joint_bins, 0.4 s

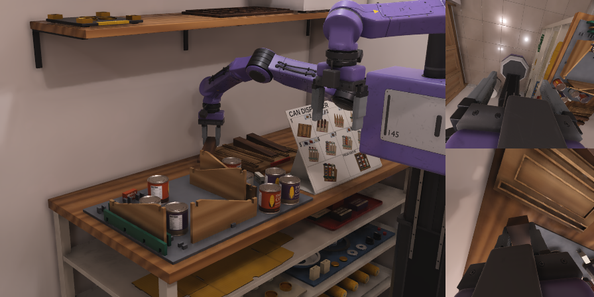R joints 123 61 -73 57 69 -75 58, 112 -816 969, 0 0 -100, -60 80 0, 39. L joints 152 -8 38 68 21 -103 71, 490 -17 1288, 0 0 -100, 0 -100 0, 94. Torso joints 838. Base. Camera 1481 620 1599, -67 -67 -31, -71 70 1

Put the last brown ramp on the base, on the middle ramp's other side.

147 154 107 108 126 121 21 80 128 128 128 128 128 128 128 255 128 128 128 128
